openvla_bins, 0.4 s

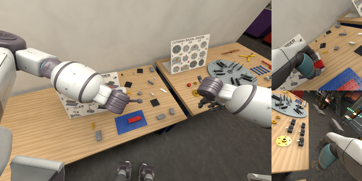R 470 109 644, 0 58 81, 99 9 -7, 43, tips 21 26 153, 30 89 154, 6 90 154. L -81 72 649, 0 56 83, 21 81 -55, 26, tips 22 -35 153, 30 -81 154, 6 -81 154. Base. Camera 734, 0 -58 -81

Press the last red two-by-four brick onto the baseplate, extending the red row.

128 128 128 128 128 128 92 128 128 128 128 128 128 128 128 128 128 174 141 128 121 120 23 128 128 128 128 128 128 128 128 128 128 128 128
